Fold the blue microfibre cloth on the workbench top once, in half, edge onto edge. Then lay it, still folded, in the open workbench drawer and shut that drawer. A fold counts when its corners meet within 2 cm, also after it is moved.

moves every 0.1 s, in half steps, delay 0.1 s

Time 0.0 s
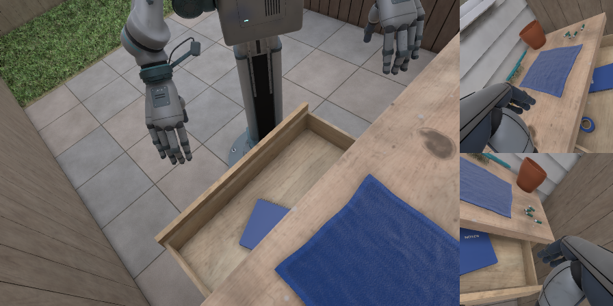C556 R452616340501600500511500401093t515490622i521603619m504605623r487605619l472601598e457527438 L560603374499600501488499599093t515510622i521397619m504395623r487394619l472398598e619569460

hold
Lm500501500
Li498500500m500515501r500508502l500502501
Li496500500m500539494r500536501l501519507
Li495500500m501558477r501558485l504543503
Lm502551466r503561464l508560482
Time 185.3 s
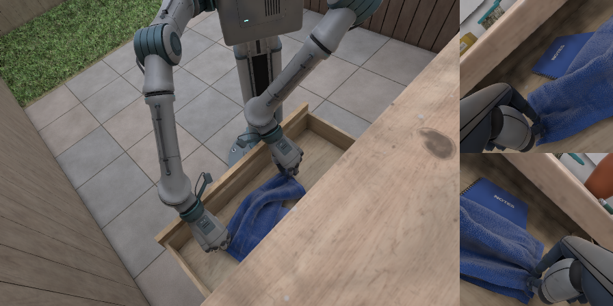C556 R461688302501600498567498425000t517547622i517562622m507535574r492529564l483531556e440587386 L508688352500600500432500573000t517453621i516437622m506464576r492471564l483469556e551584398

R503474497 L500476496
R501486497 L500484496
R502494499 Lm501502498
R500498500 L502498499
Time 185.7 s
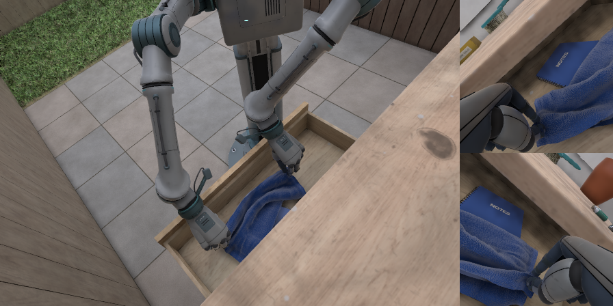C556 R461682302501600498567498426000t517547622i517562622m507535574r492529564l483531556e440583387 L508682351500600500432499573000t517453621i516437622m506464575r492471564l483469556e553580399

hold
L500500500m500501497
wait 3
L498500501m500502498
hold
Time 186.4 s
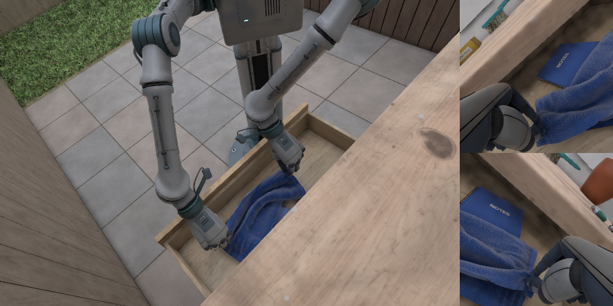C556 R461682302501600498567498426000t517547622i517562622m507535574r492529564l483531556e440583387 L508682351500600500432499573000t517453621i516437622m506465574r492471564l483469556e553580399

hold
Lm501501497
hold
R500494500 L500494500
R499482503 L500482500
R495462504499500498500 L499462503
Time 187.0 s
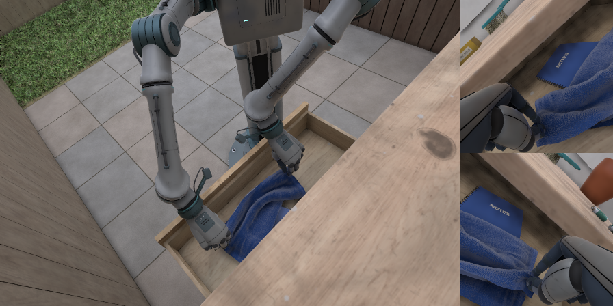C556 R461682302501600498567498426000t517547622i517562622m507535574r492529564l483531556e440583387 L508681351500600500432499573000t517453621i516437622m507466573r492471564l483469556e553579399

R490442508 L498442505497500499500
R489426511e499440520 L497426508497500497500
R487418511e502436523 L497418508497500497500
R487414511499500498500e499436526 L497414508497500497500
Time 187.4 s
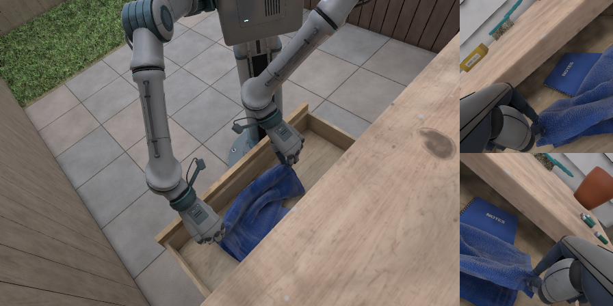C556 R460670303502600498567497425000t517547622i517562622m507535574r492529564l483531556e439573390 L507670352501600499432501573000t517453621i516437622m507466573r492471564l483469556e554571402

R487412511497500499500e494438530 L495410508496500495500
R486410514497500499500e491442533 L490408512496500495500
R484404515497500497500e491442538 L486404514496500495500
R484406515496500495500e491448538 L487406516496500495500
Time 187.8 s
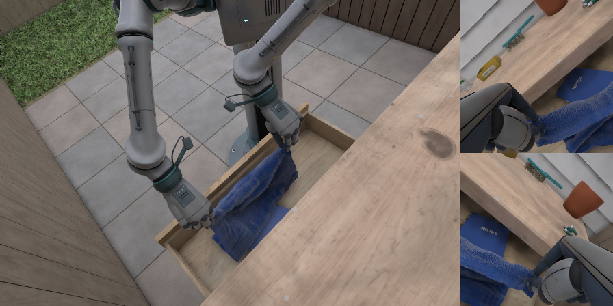C556 R457651306503600496567495426000t517547622i517562622m507535574r492529564l483531556e438559397 L506650354503600496432506573000t517453621i516437622m507466573r492471564l483469556e555559408

R484406515496500495500e491452540 L487406516496500495500
R484410515496500495500e491454540 L485410516
R481418518 L483418517497500497500
R482426520499500496500 L481426518496500495500
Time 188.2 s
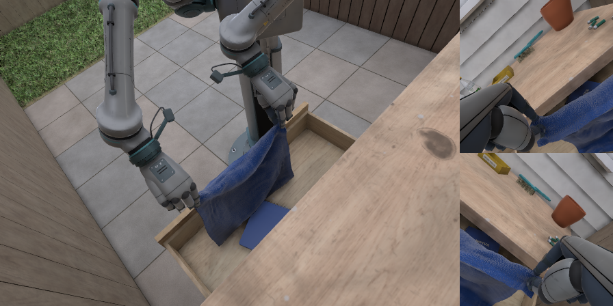C556 R454630309507599492566490426000t517547622i517562622m507535574r492529564l483531556e436548405 L504630357506600493432510573000t517453621i516437622m507466573r492471564l483469556e555549415

R482438520497500497500 L480436520
R483450517 L483448517499500496500
R490466512499500498500 L489466511
R495482504 L496482506
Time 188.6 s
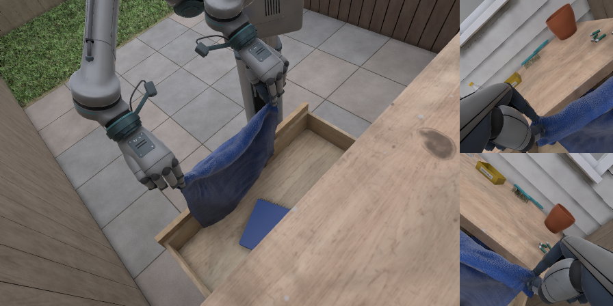C556 R450616313508599490566487426000t517547622i517562622m507535574r492529564l483531556e434541413 L500616362509599490433513573000t517453621i516437622m507466573r492471564l483469556e552542422

R498494501
L500500500500500500500
hold
hold
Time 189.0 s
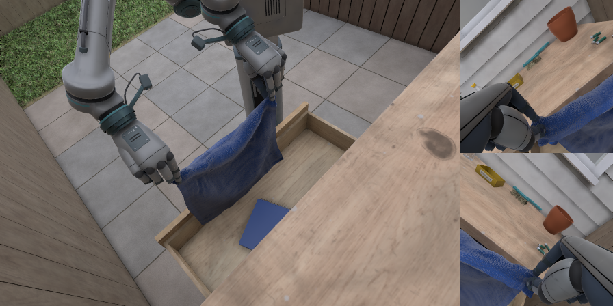C556 R449614314509599490566486426000t517547622i517562622m507535574r492529564l483531556e433540414 L499613362509599490433514573000t517453621i516437622m507466573r492471564l483469556e552541423

L500500500
hold
hold
hold
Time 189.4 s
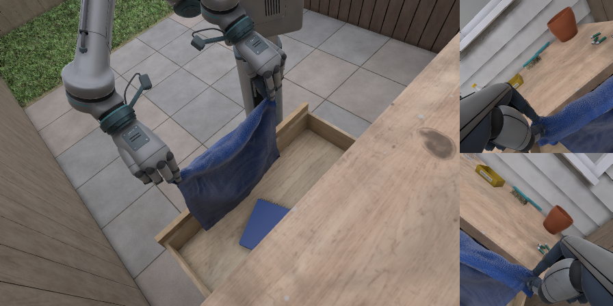C556 R449614314509599490566486426000t517547622i517562622m507535574r492529564l483531556e433540414 L499613362510599490433514573000t517453621i516437622m507466573r492471564l483469556e552541423

hold
hold
hold
hold
